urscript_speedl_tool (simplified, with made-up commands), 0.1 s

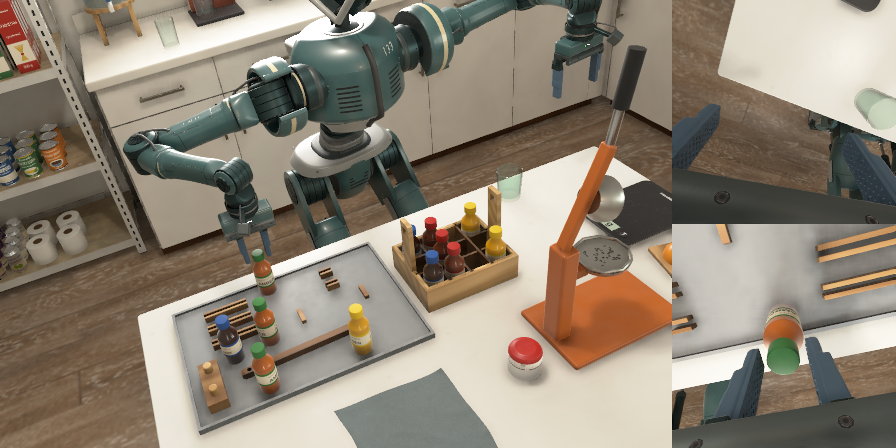R -309 849 1034, 0 100 0, -93 0 -36, 39. L 479 721 1380, 0 100 0, -86 0 -51, 110. Base. Camera 1720, -9 61 79, 99 15 0

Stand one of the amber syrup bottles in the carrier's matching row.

right: speedl(in_tool([0.000, 0.000, 0.000, 0.00, 0.00, 0.00]), a=5)
right: rq_move(251)
left: speedl(in_tool([0.000, 0.000, 0.000, 0.00, 0.00, 0.00]), a=5)
left: rq_move(0)
set_base([0.000, 0.000, 0.00])
